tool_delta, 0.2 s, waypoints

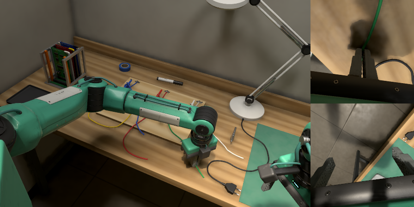R 300 512 281, 0 100 0, -31 0 95, 110. L 184 759 589, 1 100 2, 92 -2 40, 4. Camera 1581, 4 64 77, 100 -6 0

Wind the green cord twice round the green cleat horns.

R500500500 L498500504500500500496
